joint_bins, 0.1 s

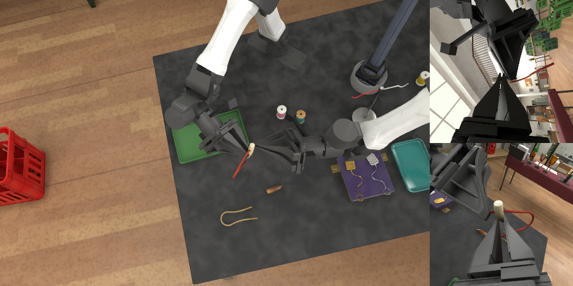R joints 2 18 100 23 24 101, 471 -110 214, 21 92 -32, 88 -4 47, 11. L joints 43 20 123 -65 90 57, 439 -100 220, 72 -66 21, 50 28 -82, 3. Camera 719 114 1128, -22 -31 -93, -62 78 -11

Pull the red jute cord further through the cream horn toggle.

128 128 128 128 128 128 26 130 127 133 124 130 127 8
